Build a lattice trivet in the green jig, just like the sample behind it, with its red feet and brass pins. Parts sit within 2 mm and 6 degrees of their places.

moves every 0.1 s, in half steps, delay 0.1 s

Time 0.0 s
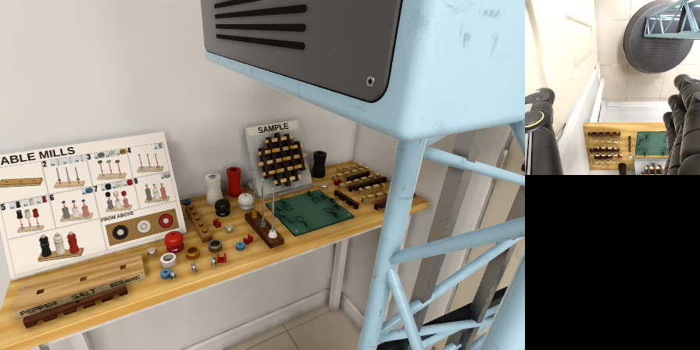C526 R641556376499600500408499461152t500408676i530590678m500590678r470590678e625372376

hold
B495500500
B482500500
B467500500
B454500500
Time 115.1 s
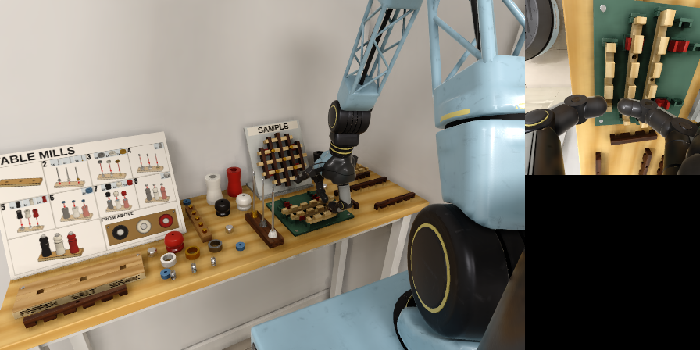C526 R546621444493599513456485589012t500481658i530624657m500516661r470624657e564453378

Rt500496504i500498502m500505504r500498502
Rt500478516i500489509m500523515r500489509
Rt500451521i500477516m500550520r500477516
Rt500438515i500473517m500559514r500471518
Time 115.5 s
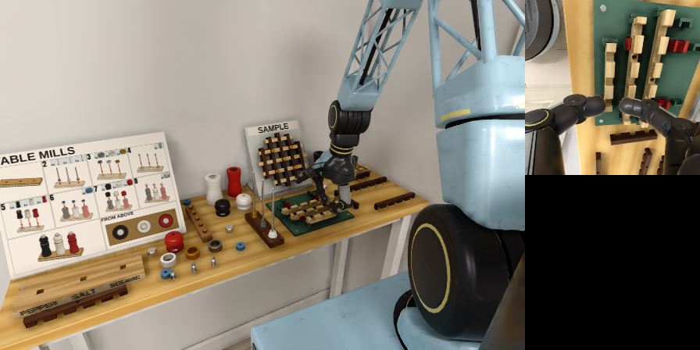C526 R546621444493599513456485589034t500471668i530619662m500529670r470619662e564453378

Rt500445504i500476513m500551503r500476513
hold
Rt500483496m500514497
hold
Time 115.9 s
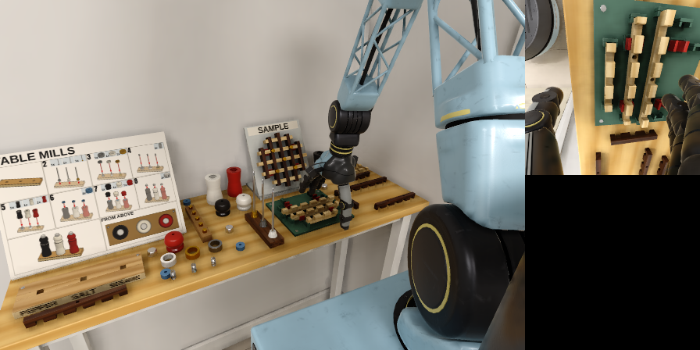C526 R546621444493599513456485589148t500414678i530593677m500585679r470593677e564453378

Rt500498499i500498501m500501500r500498501
R500488500t500503500i500495501m500496500r500494501
R500474500t500507500i500492501m500492500r500491501
R500448500t500509499i500489500m500489500r500489500
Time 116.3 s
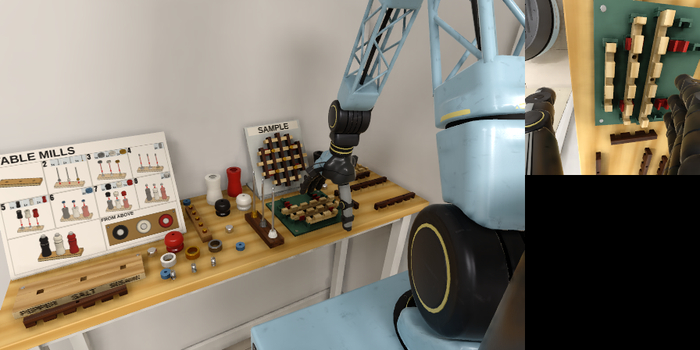C526 R546620444493599513456485589152t500410677i530588678m500587679r470588678e564451376

R500422500t500510499i500490499m500490499r500490499
R500402500t500508499i500490499m500490499r500490499
R499394498t500507499i500491499m500490499r500490499
R500390500t500507500i500490500m500489500r500489500
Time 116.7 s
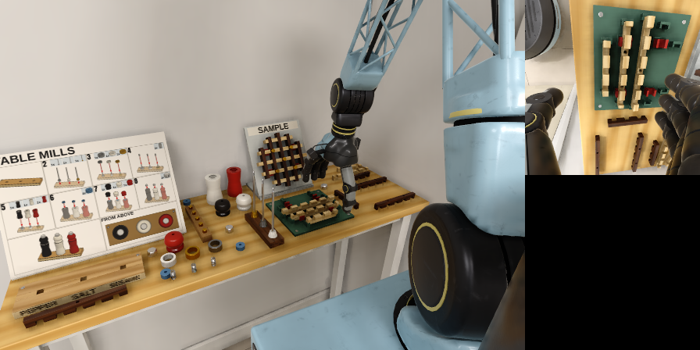C526 R547605444493599513456485589131t500420676i530576678m500575678r470576678e564446365

R500388500t500507500i500489500m500489500r500489500
R500388500t500507500i500489500m500489500r500489500
R500390500t500508499i500488500m500488500r500489500
R513402515t500509499i500488500m500488500r500488500
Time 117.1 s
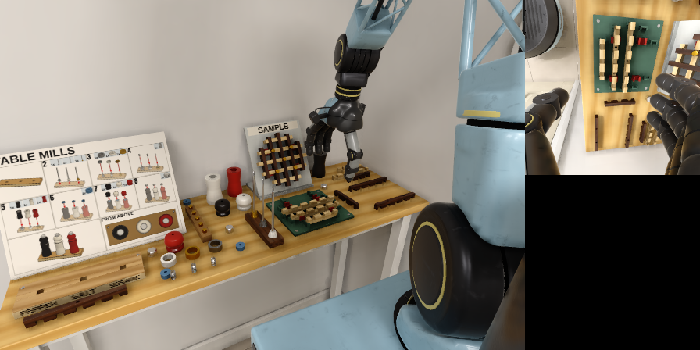C526 R547579444493599514456485589108t500429676i530562678m500560678r470561678e562437343

R530418535497502500500t500509499i500488500m500488500r500488500
R551448559t500509500i500488500m500488500r500488500
R566476575497504500500t500510500i500488500m500488500r500488500
R572494586499504498500t500511500i500488500m500488500r500488500
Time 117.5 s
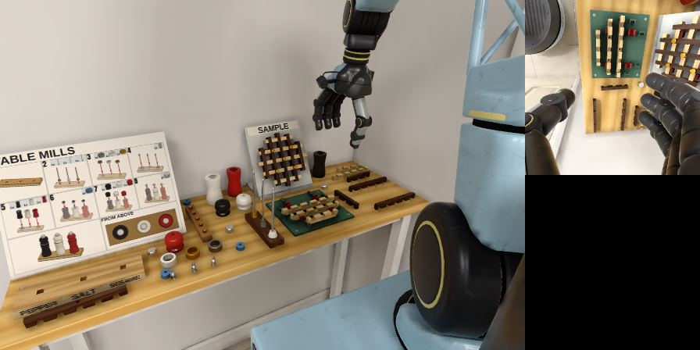C526 R552564450493599513457485589088t500437675i530550678m500548678r470549678e563437342

R572500591499506498500t500511500i500488500m500488500r500488500
R560500593499506498500t500511500i500488500m500488500r500488500
R553500597499506498500t500511500i500488500m500488500r500488500
R546502601500504497500t500512500i500488500m500488500r500488500
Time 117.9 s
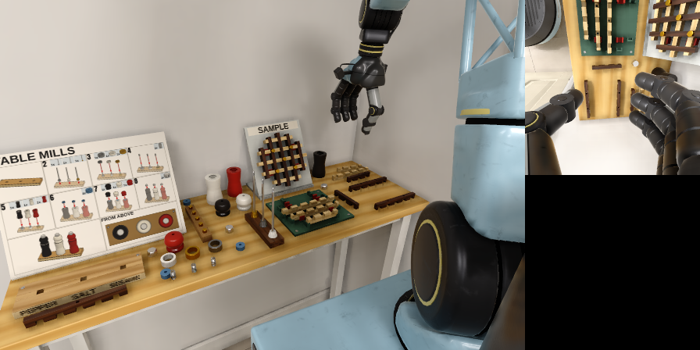C526 R568563472494599511461488591059t500450676i530534678m500532678r470533678e569445363

R540502603500504497500t500512500i500488500m500490500r500489500
R531500606500506497500t500512500i500495500m500495500r500495500
R525500608t500512500i500495500m500496500r500495500
R522506608500504500500t500512500i500497500
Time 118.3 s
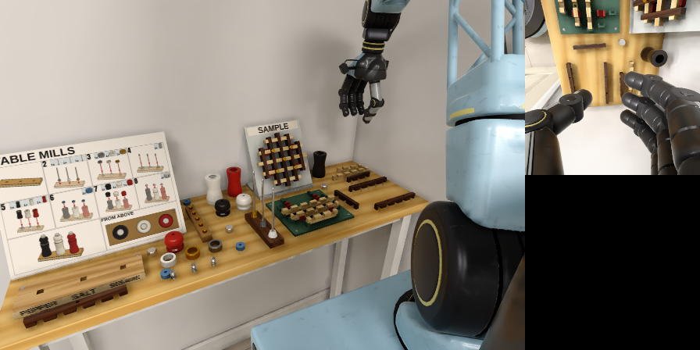C526 R575564491495599510463489592037t500462676i530523678m500522678r470523678e572453377

R521512606500506500500t500512500
R517530602502506499500t500502500m500498500r500498500
R516550595502504499500t500500501m500500501r500500501
R513572579500504497500t500501500m500500501r500500501
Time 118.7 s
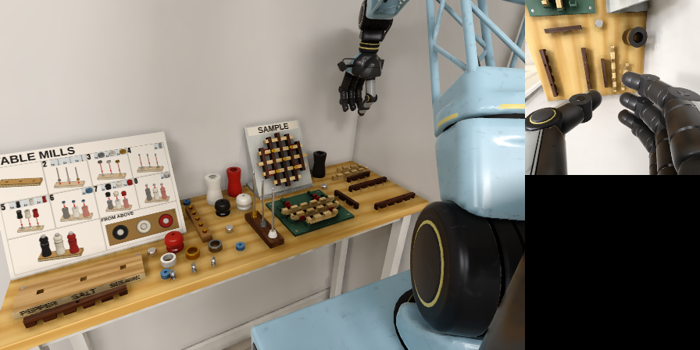C526 R580568516496600508467491594023t500473676i530520678m500520678r470520678e575473401

R511588565500506497500t500502500m500499500r500499500
R507598550502506499500t500509497i500496499m500496498r500496498
R506604537502504499500t500502500i500500501m500500499r500500499
R505608527500504500500t500501500i500499500m500500499r500500499
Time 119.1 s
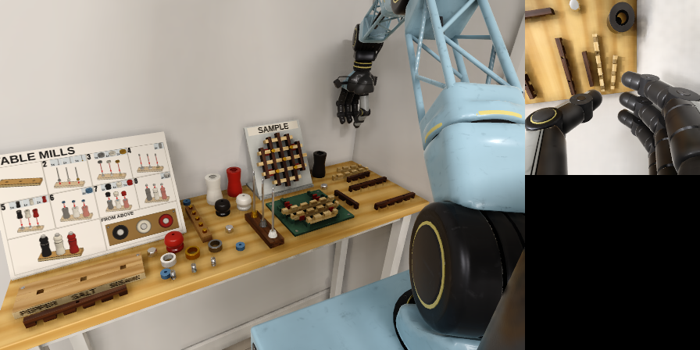C526 R582584528497600507470492595021t500475676i530520678m500519678r470519678e575486411

R503610519500504500500t500504499i500498499m500499500r500499500
R501606510502504499500t500501501i500501500m500501501r500501501
R500598506t500501500i500500499m500500501r500500501
R498576501i500502501m500502501r500502501
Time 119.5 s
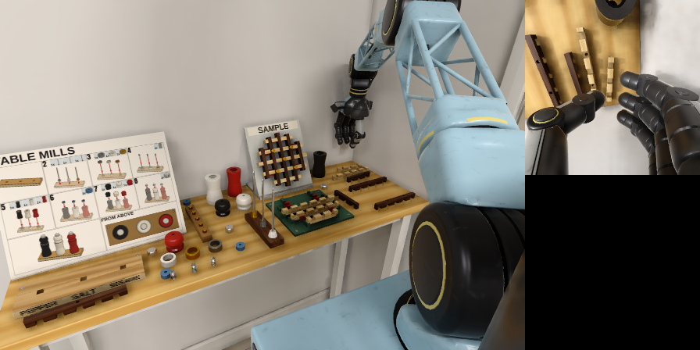C526 R583607533498600506473494596017t500478675i530518677m500518678r470518678e575499419

R500554500m500501500r500501500
R500528500e508512506
hold
R500500500500502500500
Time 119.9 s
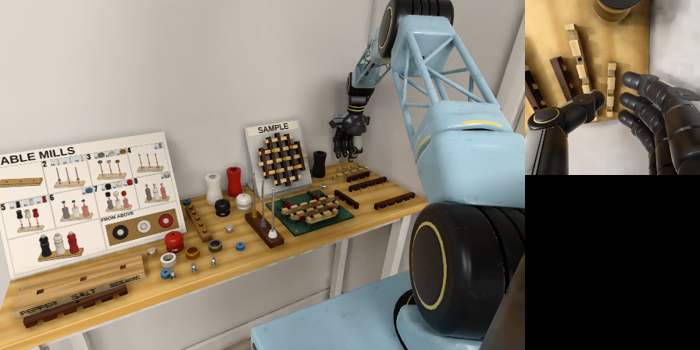C526 R583619533498600507473493596019t500478675i530520678m500520678r470520678e576504422

hold
hold
R500508500
R500520500
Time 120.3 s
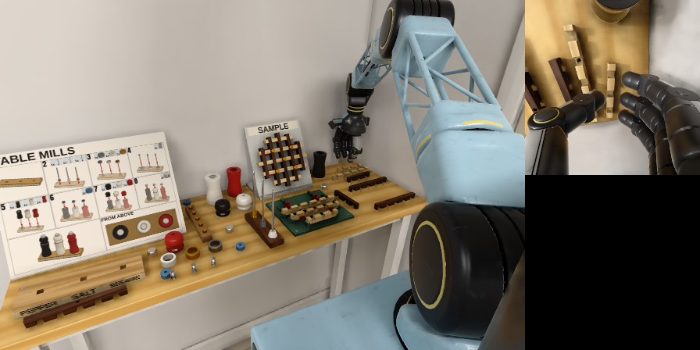C526 R583619533498600507474493596019t500478675i530520678m500520678r470520678e576504422

R500538500
R501548502
R501544502
R500528500
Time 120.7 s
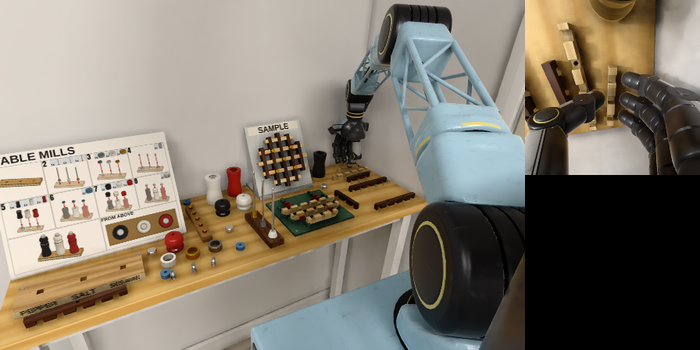C526 R583628533498600506474493596019t500478675i530520678m500520678r470520678e576509424

R499514498
hold
hold
hold
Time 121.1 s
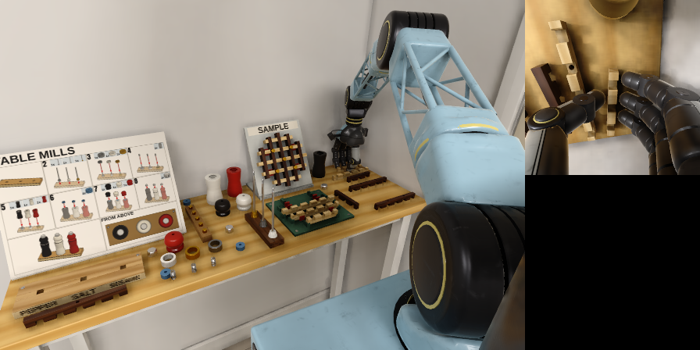C526 R583630533498600507474493596019t500478675i530520678m500520678r470520678e576510425

Rt500501501i500497500m500498500r500498500
Rt500504501i500494500m500495500r500495500
R501498502m500495500r500495500
Rt500505500i500494500m500495500r500495500
R500500500t500506500i500494500m500495500r500495500
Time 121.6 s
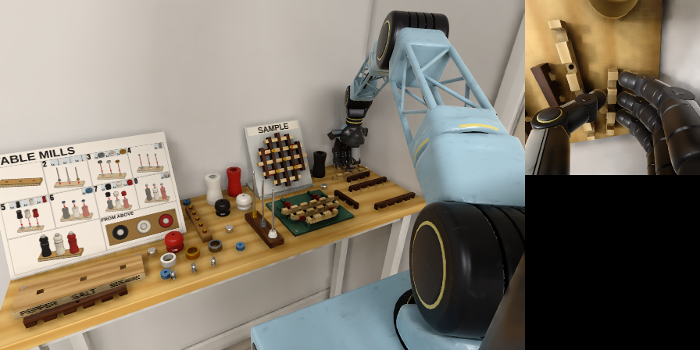C526 R583630533498600507474493596012t500481676i530515678m500516678r470516678e576510425

Rt500501500i500494500m500495500r500495500
Rt500502499i500498499m500499499r500499499
Rt500510495i500495497m500496497r500495497
Rt500520491i500491495m500492496r500492496
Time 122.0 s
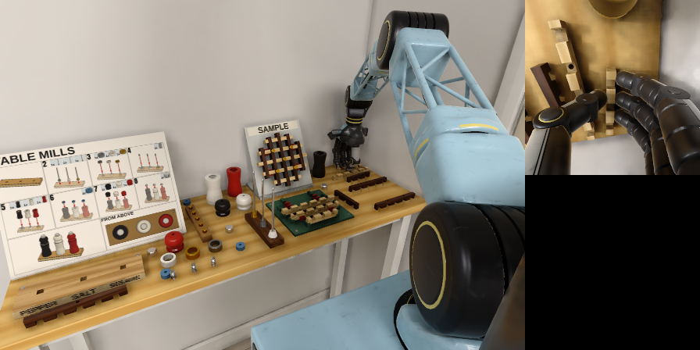C526 R583630533498600507474493596009t500481677i530512679m500513678r470514678e576510425

Rt500525488i500488494m500489495r500488495
Rt500523489i500488495m500489496
hold
hold
hold
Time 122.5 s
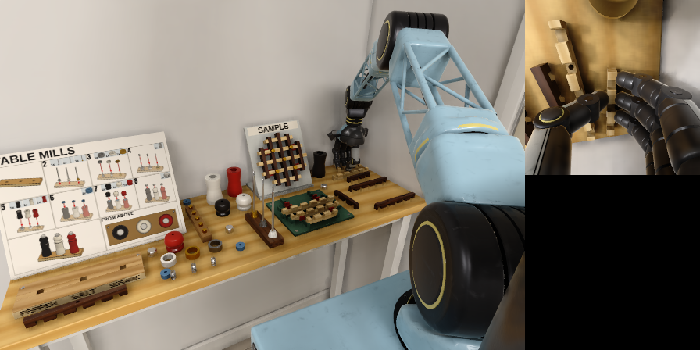C526 R583630533498600507474493596006t500483675i530512678m500513678r470514678e576510425

R500496500
R500482500
R500464500
R500436500
R498416494
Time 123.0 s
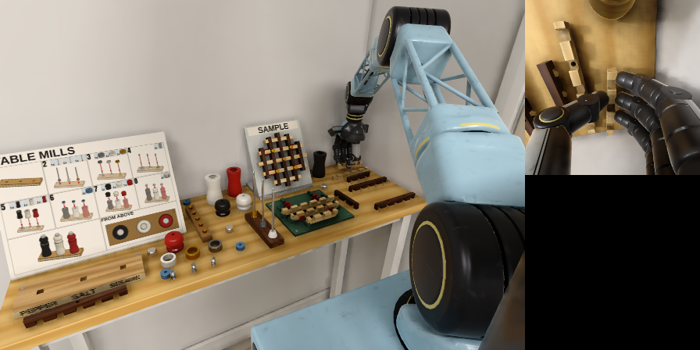C526 R583623533498600507474493596006t500483675i530512678m500513678r470514678e576506423

R484416469500498500500
R469436437500496500500
R458464412500494500500
R451484402498494501500
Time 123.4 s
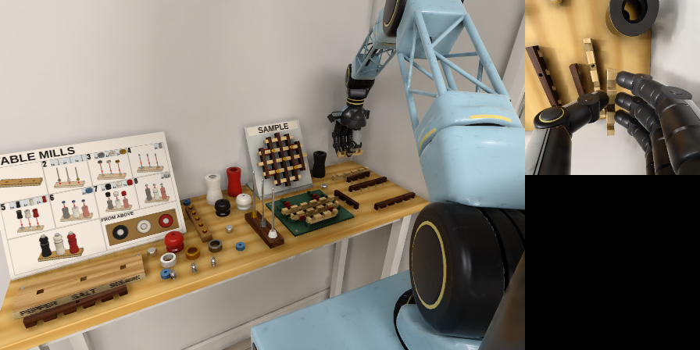C526 R579610525498600508472492596006t500484675i530512678m500513678r470514678e575494417

R449496399498494501500
R446498399497494500500
R440500401497492500500
R434500406498492501500
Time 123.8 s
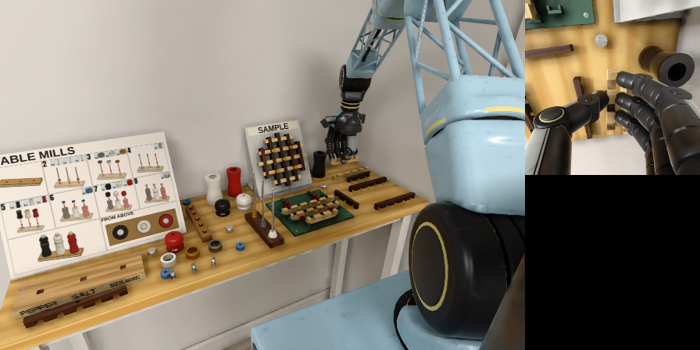C526 R566609500498600508467492594006t500484675i530512678m500513678r470514678e569472401

R425500414498492501500
R416498422497494500500
R408500434497494500500
R402502445498492501500
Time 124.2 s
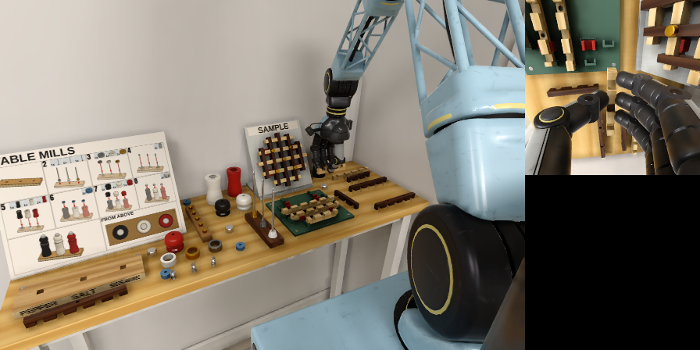C526 R549609484497600507462492592006t500484675i530512678m500513678r470514678e561463392

R398508453498492501500
R398520459500494500500
R414542469500494500500
R436560476498494501500
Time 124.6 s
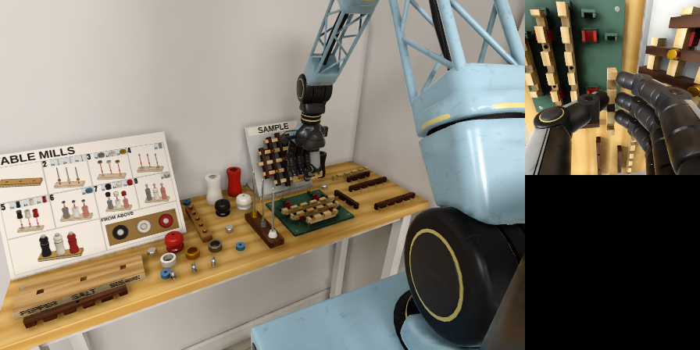C526 R528613475497600507457492590006t500484675i530512678m500513678r470514678e551462391

R467558486
R488544495
R499522498
hold
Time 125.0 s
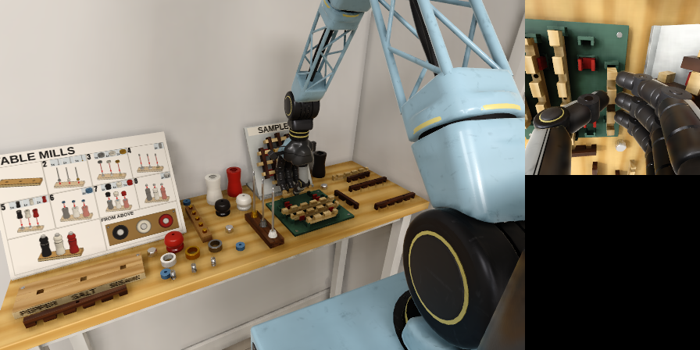C526 R524623473496600507456493590006t500484675i530512678m500513678r470514678e549466395

hold
hold
R500500500502502499500
R499502498
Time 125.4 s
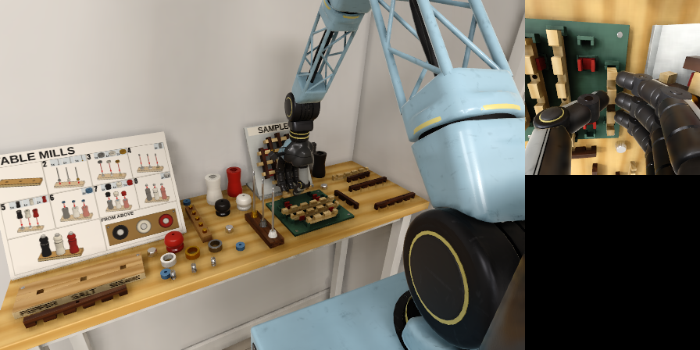C526 R524623473496600507456492590006t500484675i530512678m500513678r470514678e549467395

R497504500503504500500
R500506500503502500500
R500508500
R499508498
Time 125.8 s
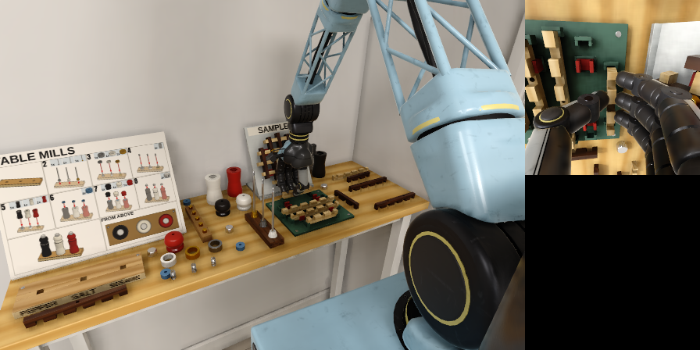C526 R524624473497600508458491590006t500484675i530512678m500513678r470514678e547467395

R500508500
R500508500
R500508500
R500508500
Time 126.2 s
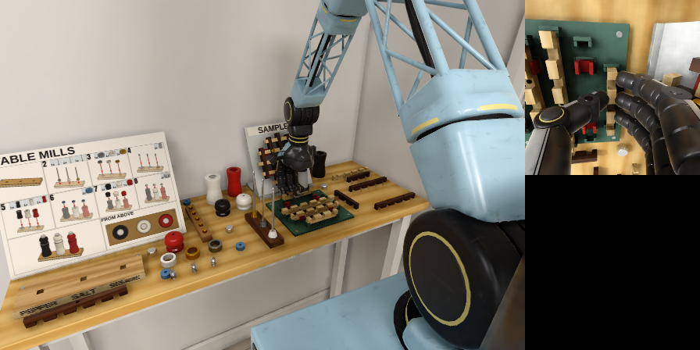C526 R524626473497600509458491590006t500484675i530512678m500513678r470514678e547468396

R500506500
hold
hold
R500500500
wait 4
Rt500518492i500490496m500490497r500489496
Rt500508497i500496498m500496498r500495498
Rt500499500i500501500m500501500r500501500
hold
Rt500499500m500501500r500501500
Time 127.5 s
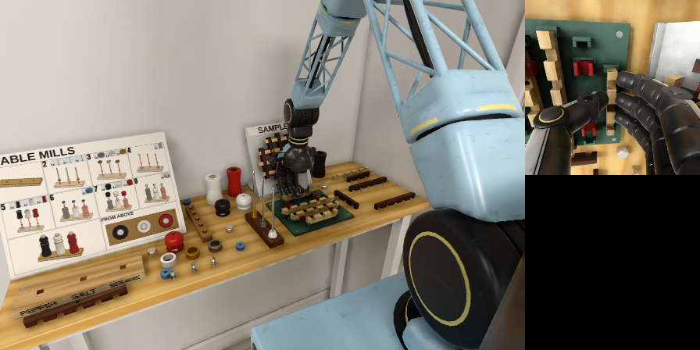C526 R524627473497600509458491590010t500482676i530514678m500515678r470515678e547468397

Ri500501500m500501500r500501500
Rt500498500i500502500m500502500r500502500
Rt500496500i500504500m500504500r500504500
hold
Ri500504500
Rt500499500i500503500m500502500
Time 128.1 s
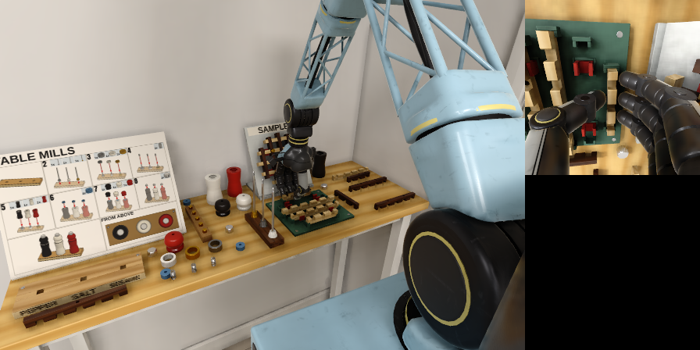C526 R524627473497600509458491590017t500478676i530518678m500518678r470519678e547468397

Rr500501500
hold
hold
R500488500
R500474497
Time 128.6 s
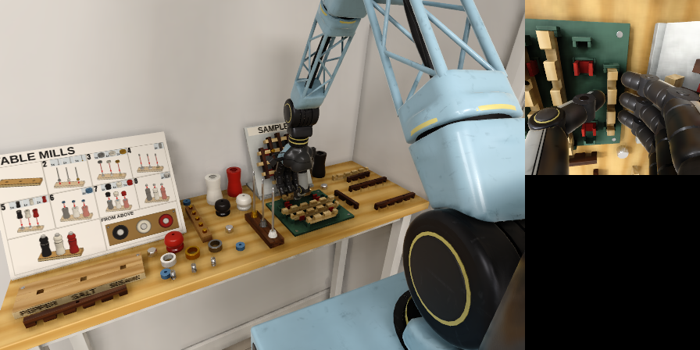C526 R524626473497600509458491590019t500478676i530520678m500520678r470520678e547468396

R504454489
R510444478
R521450455
R531468433
